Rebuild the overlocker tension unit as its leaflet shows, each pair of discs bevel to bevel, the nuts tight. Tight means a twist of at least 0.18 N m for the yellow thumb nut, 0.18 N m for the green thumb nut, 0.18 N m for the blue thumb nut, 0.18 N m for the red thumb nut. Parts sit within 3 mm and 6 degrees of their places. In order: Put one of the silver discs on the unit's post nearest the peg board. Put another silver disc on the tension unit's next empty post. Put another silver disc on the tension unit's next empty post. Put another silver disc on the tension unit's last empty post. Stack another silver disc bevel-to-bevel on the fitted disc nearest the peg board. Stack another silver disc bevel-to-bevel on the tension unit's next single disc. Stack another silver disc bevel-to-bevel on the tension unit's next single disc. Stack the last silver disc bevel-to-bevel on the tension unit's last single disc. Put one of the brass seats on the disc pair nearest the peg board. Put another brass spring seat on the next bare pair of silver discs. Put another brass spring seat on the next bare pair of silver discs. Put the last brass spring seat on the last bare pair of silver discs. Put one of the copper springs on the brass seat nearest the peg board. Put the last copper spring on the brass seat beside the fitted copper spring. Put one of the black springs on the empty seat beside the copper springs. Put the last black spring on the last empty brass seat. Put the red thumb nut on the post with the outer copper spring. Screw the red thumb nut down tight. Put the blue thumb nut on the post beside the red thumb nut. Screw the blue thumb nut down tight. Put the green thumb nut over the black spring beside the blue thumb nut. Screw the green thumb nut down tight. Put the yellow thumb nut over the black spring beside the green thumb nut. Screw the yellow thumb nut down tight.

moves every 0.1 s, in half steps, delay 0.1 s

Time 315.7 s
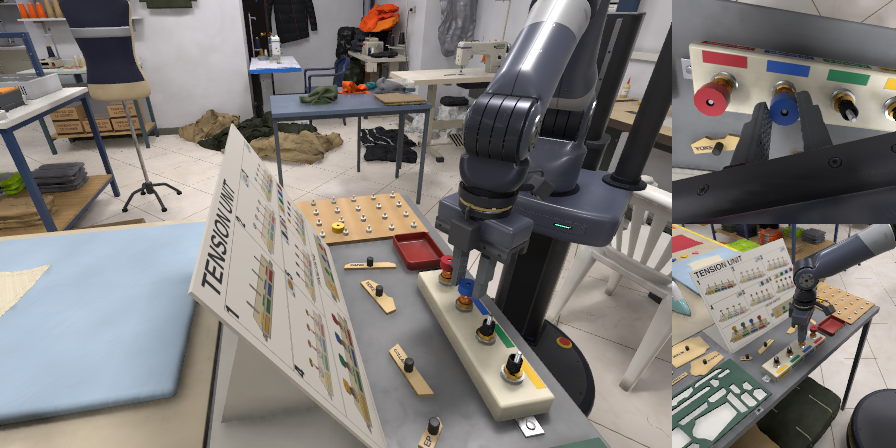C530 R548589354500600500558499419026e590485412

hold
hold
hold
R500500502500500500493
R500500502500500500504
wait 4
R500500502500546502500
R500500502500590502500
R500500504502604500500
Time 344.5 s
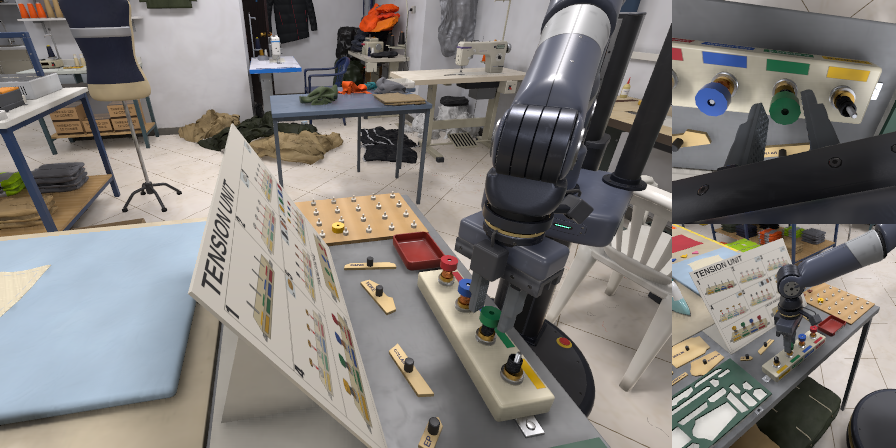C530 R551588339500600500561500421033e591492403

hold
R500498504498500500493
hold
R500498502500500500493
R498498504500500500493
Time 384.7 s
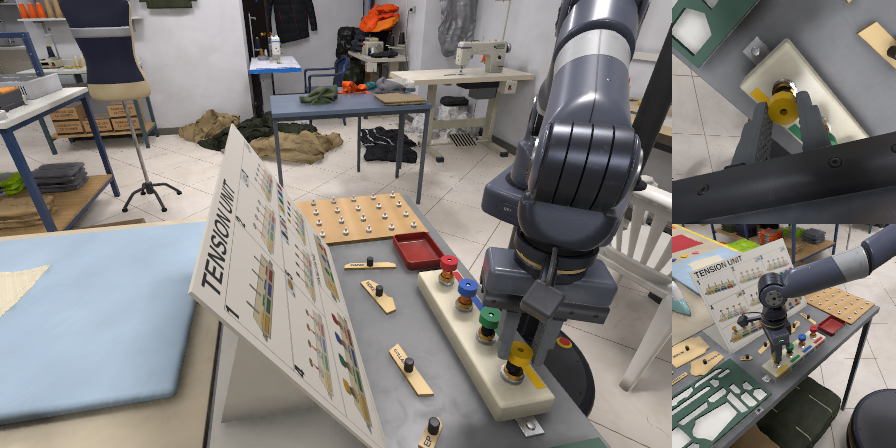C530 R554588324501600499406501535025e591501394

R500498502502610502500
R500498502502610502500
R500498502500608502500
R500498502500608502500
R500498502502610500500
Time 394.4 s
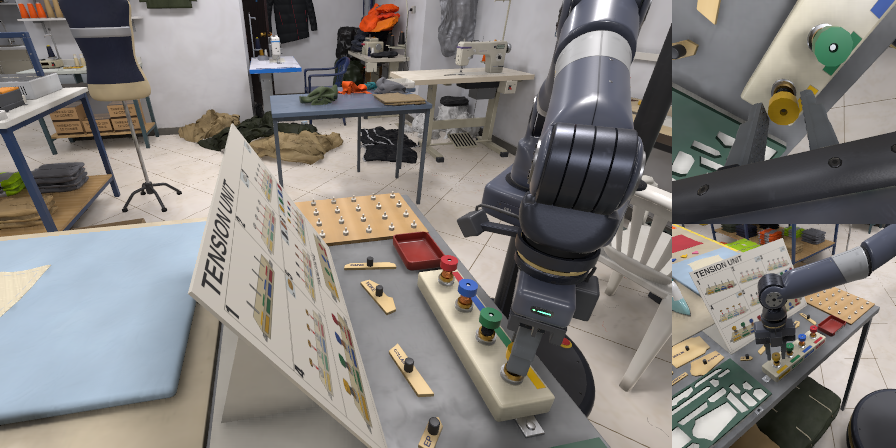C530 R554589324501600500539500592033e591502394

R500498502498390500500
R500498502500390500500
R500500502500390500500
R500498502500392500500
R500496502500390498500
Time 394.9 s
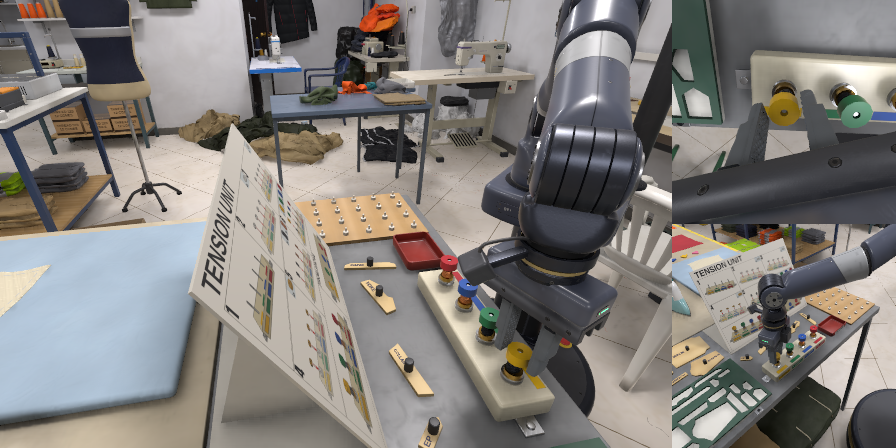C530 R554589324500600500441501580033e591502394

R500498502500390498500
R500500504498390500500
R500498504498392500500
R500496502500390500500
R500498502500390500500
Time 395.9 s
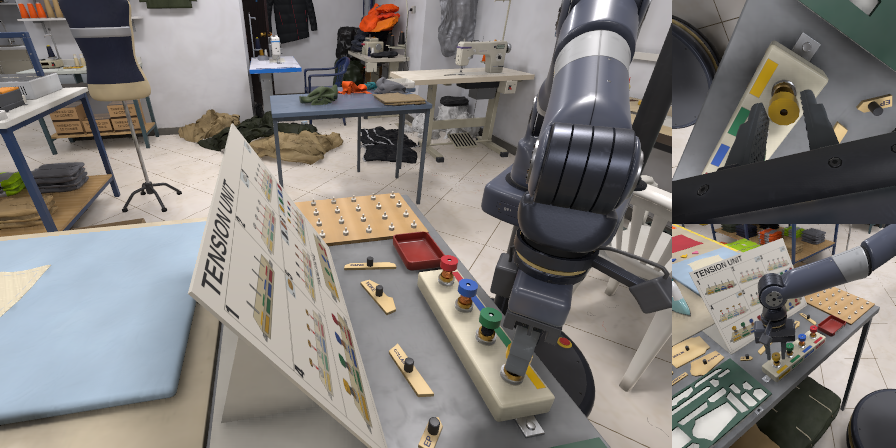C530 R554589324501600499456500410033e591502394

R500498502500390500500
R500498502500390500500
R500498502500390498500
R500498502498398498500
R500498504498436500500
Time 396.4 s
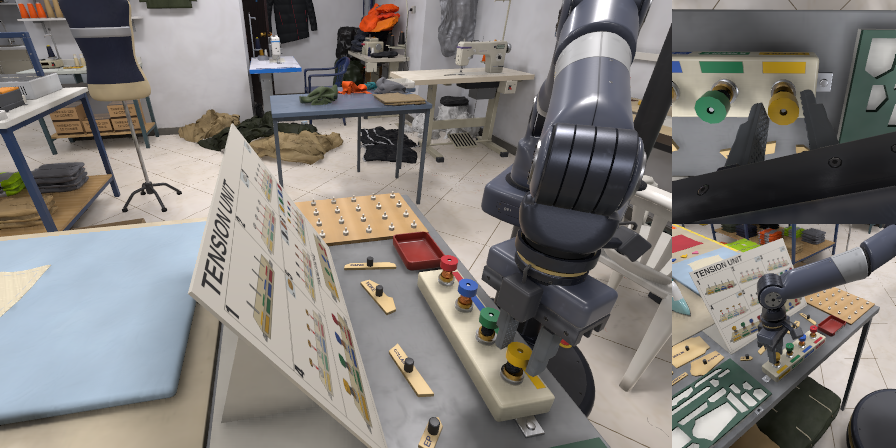C530 R554589324501600500554500416033e591502394

hold
hold
R500500502500500500493
hold
R500498502
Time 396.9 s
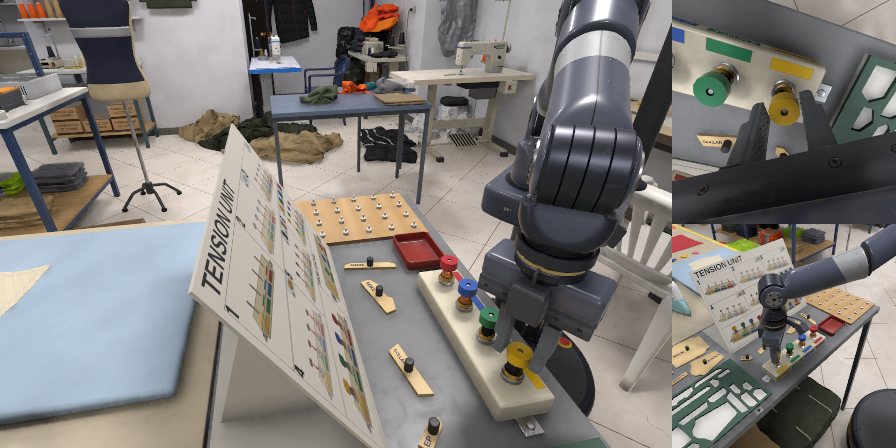C530 R554589324501600500569500428027e591502394

R500498502500500500493
hold
hold
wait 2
R500498502500546500500
R500498502500592500500
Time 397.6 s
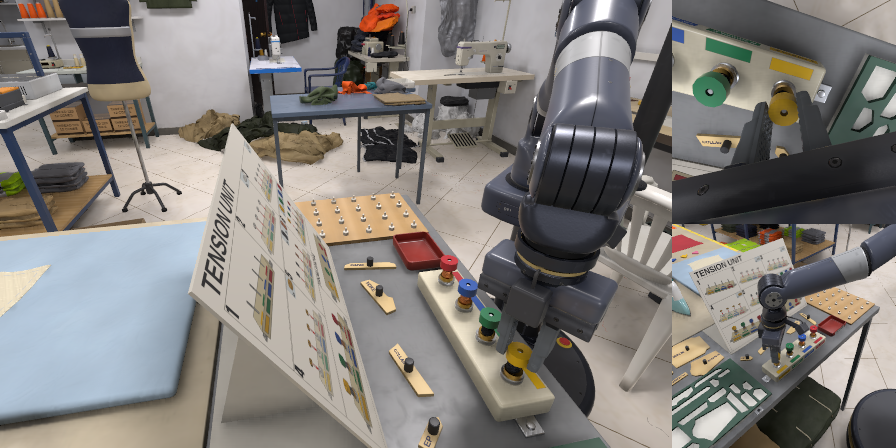C530 R554589324501600500566500425025e591502394

R500498502500610500500
R500498502500610500500
R500498502500610500500
R500498502502608500500
R500498502502610500500
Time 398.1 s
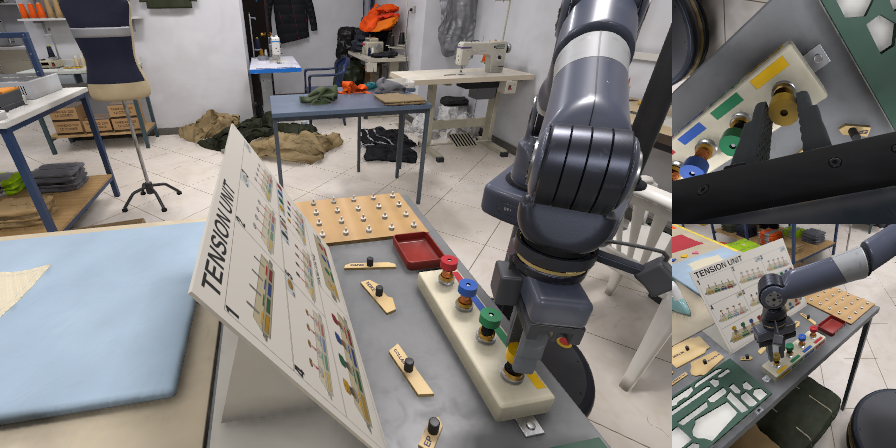C530 R554589324501600499472500404025e591502394

R500498502502610502500
R500498504502610502500
R500498504500610500500
R500498504500610500500
R500498504500610500500
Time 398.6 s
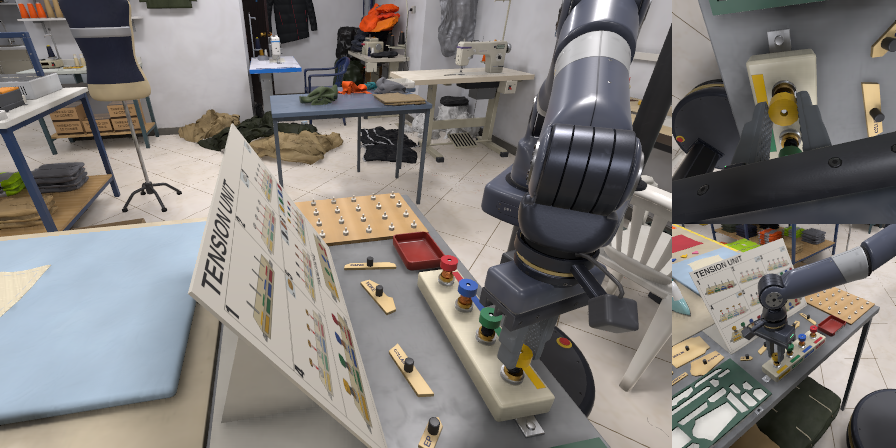C530 R554589324501600499403500475025e591502394

R500498504500610500500
R500498504500610500500
R500498504502610500500
R500498504502610500500
R500498502500610500500
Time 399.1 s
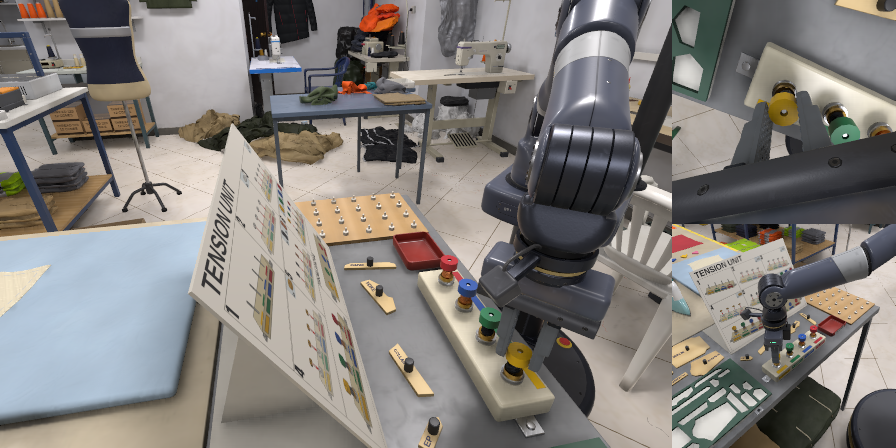C530 R554589324501600500428501570025e591502394

R500498502500610500500
R500498502502612500500
R500498502502610502500
R500498502502610502500
R500498502500610502500
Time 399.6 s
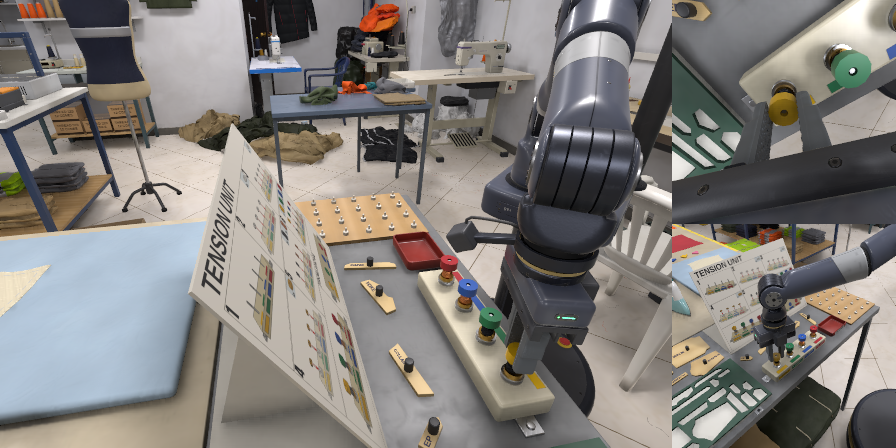C530 R554589324500600500523500597025e591502394

R500498502500608500500
R500498502500610500500
R500498502500610500500
R500498502502610500500
R500498502502612500500
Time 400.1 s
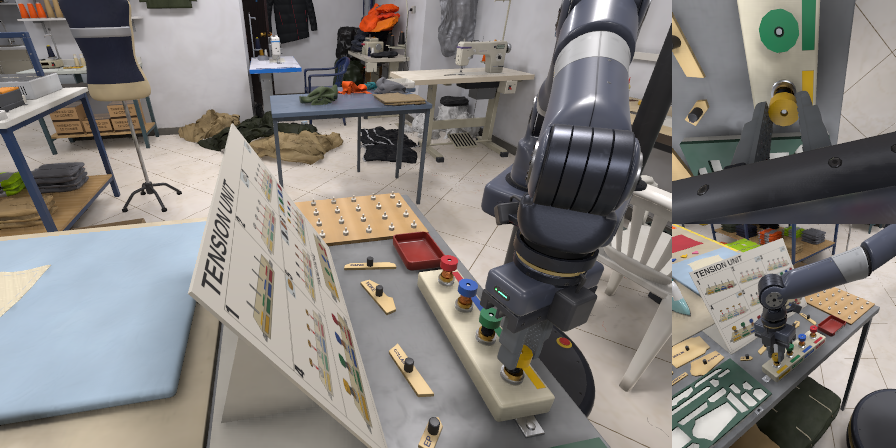C530 R554589324501600499595500531025e591502394

R500498502500602500510
R500498502500566500508
hold
hold
R502496504500492500500
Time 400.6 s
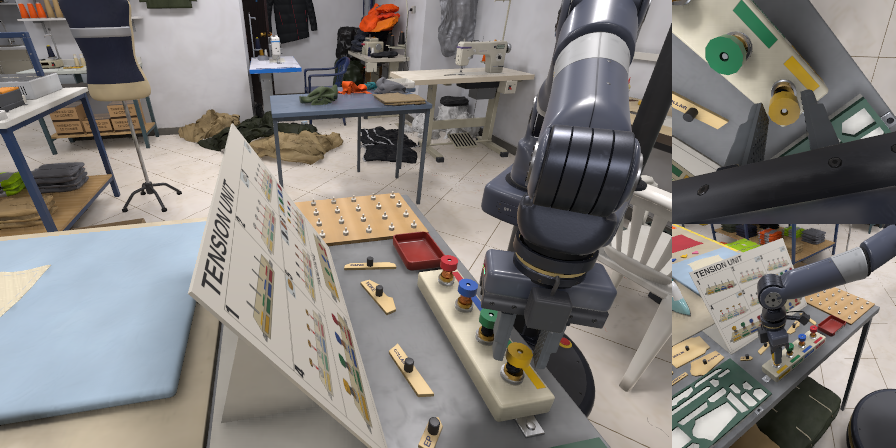C530 R554589324501600500596499472033e591502394

R500496504500454500500
R500498502500414500500
R500500502498394500500
R500498502498390500500
R500498502500390500500
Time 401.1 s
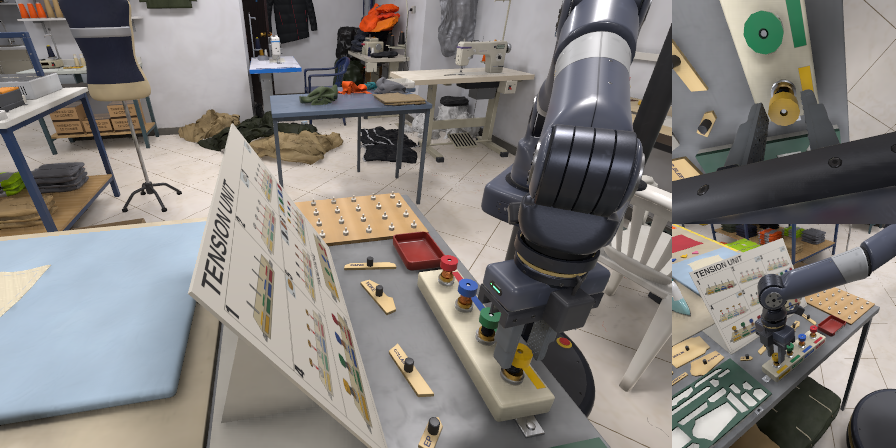C530 R554589324500600500594500535033e591502394

R500498502500390500500
R500498502500390498500
R500498502498390498500
R500500502498392500500
R500498504500390500500
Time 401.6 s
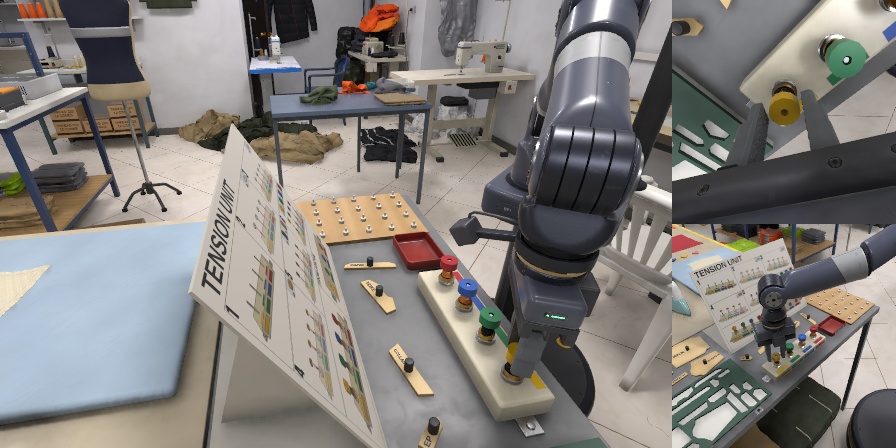C530 R554589324501600499519500598033e591502394

R500498502500388500500
R500498502500390498500
R500498502500392498500
R500498504498390500500
R500498504498392500500
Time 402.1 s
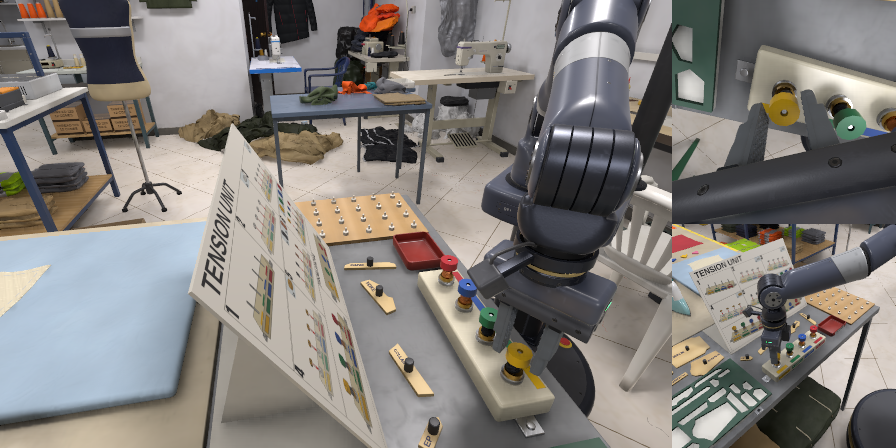C530 R554589324501600500425501566033e591502394

R500498502500392500500
R500500502500390500500
R502498502500390500500
R500496502498390500500
R500498502498390500500
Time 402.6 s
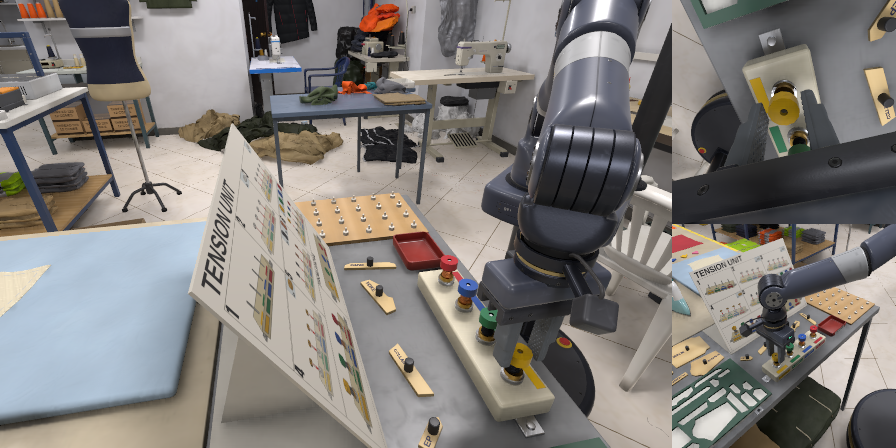C530 R554589324501600500404501471033e591502394

R500498504500390500500
R500498502500390500500
R500498502500390500500
R500498502500390500500
R500498502500390498500
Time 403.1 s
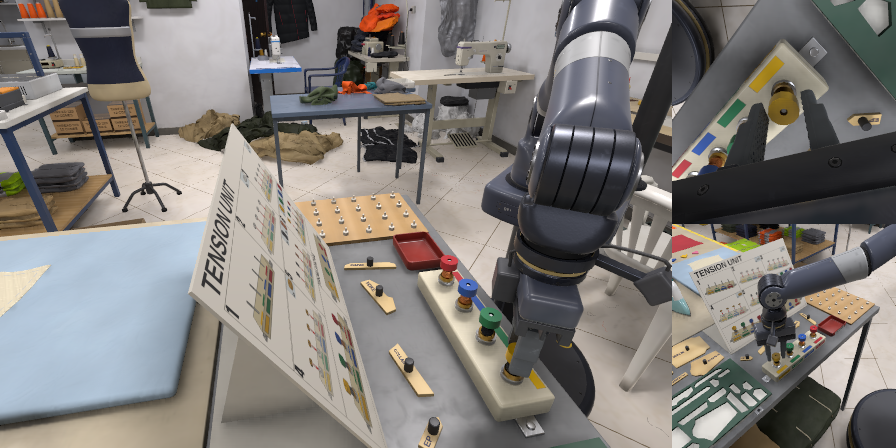C530 R554589324500600500476500403033e591502394

R500498502500390498500
R500498504498390500500
R502498504498396500500
R500498502500438500500
R500498502500478500500
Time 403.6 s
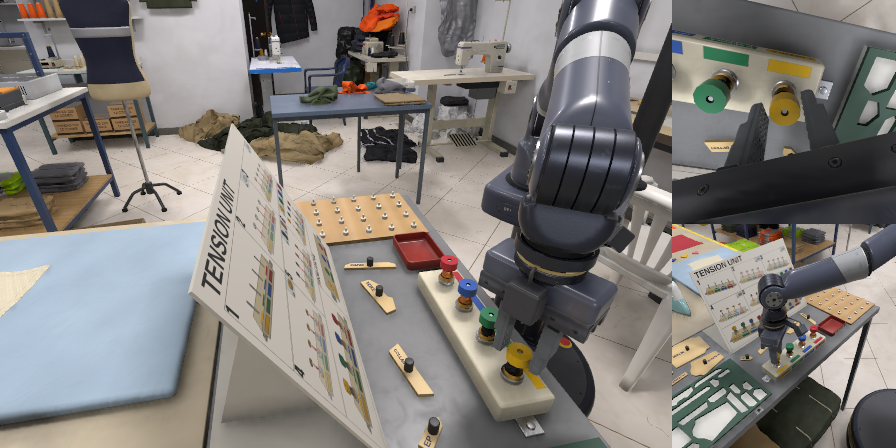C530 R554589324501600500566500425033e591502394

hold
R500498502498500500493
hold
R500498502500500500493
R500498502500500500493
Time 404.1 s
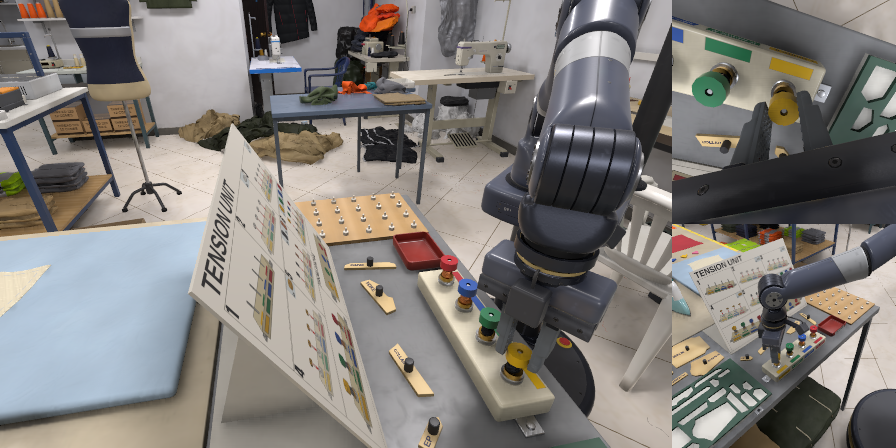C530 R554589324501600500569499428026e591502394

hold
R500498502500500500493
R500498502500500500504
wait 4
R500498502500546500500
R500498502500592500500
R500498502500610500500
R500498502502608500500
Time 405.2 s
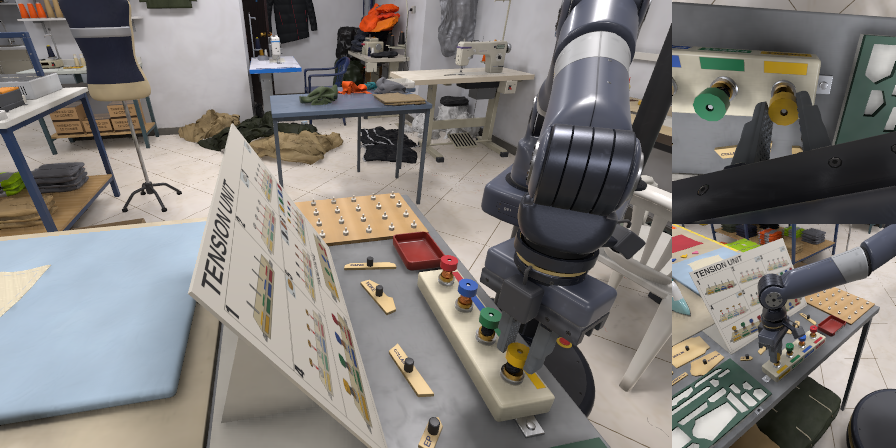C530 R554589324501600500542499409025e591502394

R500498502502610500500
R500498502502610500500
R500498502500610500500
R500498502502608502500
R500498502502610500500
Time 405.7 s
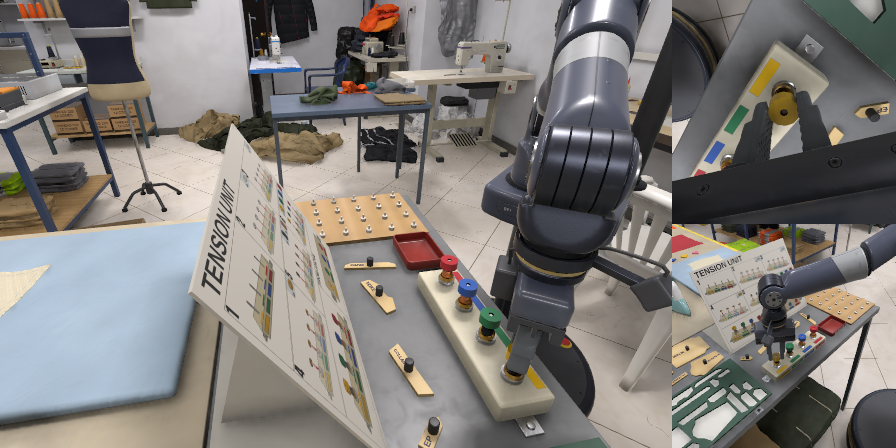C530 R554589324501600499444500417025e591502394

R500498502500610500500
R500498502500608500500
R500498502500610500500
R500498502500612502500
R500498502500610502500
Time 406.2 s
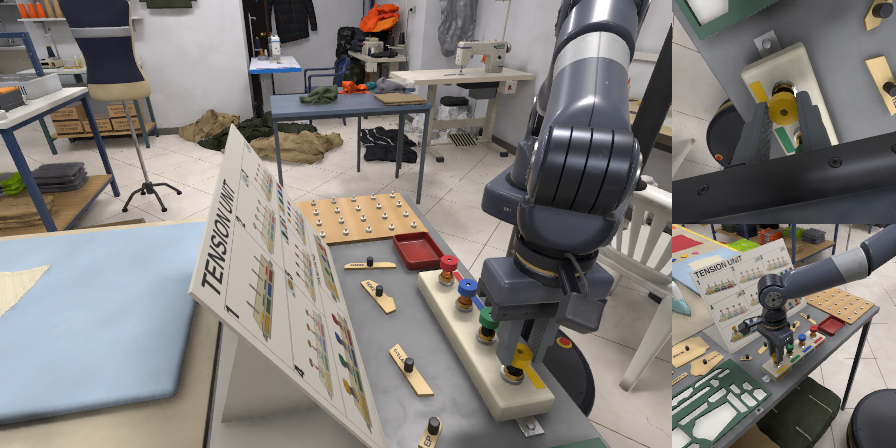C530 R554589324501600500400501504025e591502394

R500498502500608502500
R500498502502608500500
R500498502502610500500
R500498502502610502500
R500498502502608502500
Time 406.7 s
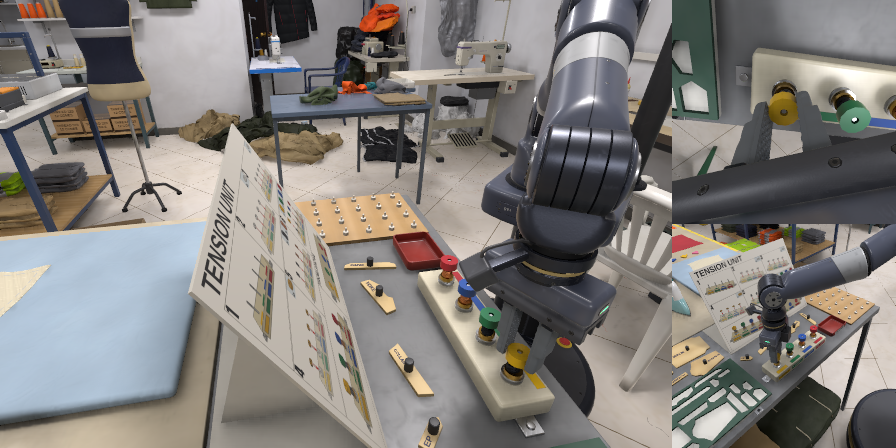C530 R554589324501600499452501588025e591502394

R500498502500608502500
R500498502500610500500
R500498502502608500500
R500498502502608500500
R500498502500608500500
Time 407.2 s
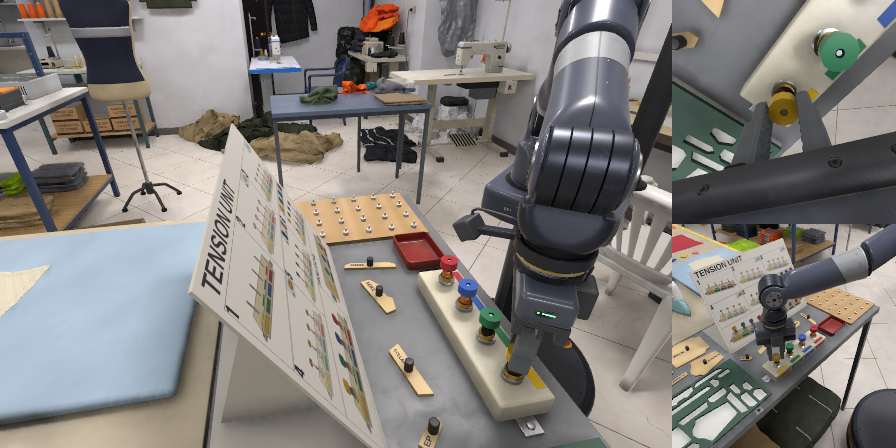C530 R554589324501600500549500587025e591502394

R500498502500596500500
R500498502500584500500
R500498502500576500500
R500498502502572500500
R500498502502546500500
